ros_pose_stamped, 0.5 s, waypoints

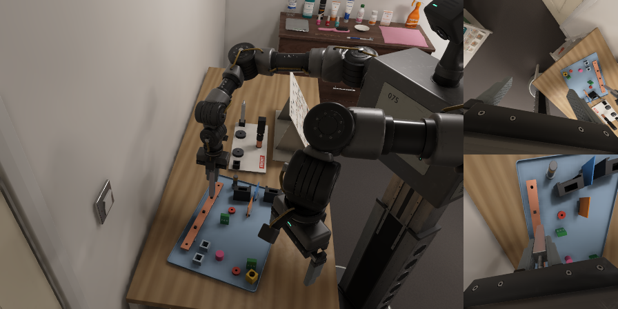R 494 -414 966, 0 0 -100, -77 64 0, 19. L 608 177 1338, 0 0 -100, 0 -100 0, 110. Base. Camera 929 482 1952, -37 -65 -66, -89 46 5
right_pose: {position: {x: 0.4942, y: -0.4139, z: 0.9662}, orientation: {x: -0.422, y: 0.907, z: -0.001, w: 0.001}}
right_gripper: {position: 0.0193}
left_pose: {position: {x: 0.6085, y: 0.1773, z: 1.3384}, orientation: {x: 1.000, y: 0.000, z: -0.001, w: 0.000}}
left_gripper: {position: 0.1100}
base: {forward: 0.0000, left: 0.0000, turn_left: 0.000}

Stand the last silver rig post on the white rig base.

right_pose: {position: {x: 0.3395, y: -0.5528, z: 0.9526}, orientation: {x: -0.456, y: 0.890, z: 0.000, w: -0.003}}
right_gripper: {position: 0.0093}
left_pose: {position: {x: 0.6083, y: 0.1770, z: 1.3385}, orientation: {x: 1.000, y: -0.001, z: 0.000, w: 0.000}}
base: {forward: 0.0000, left: -0.0001, turn_left: 0.000}
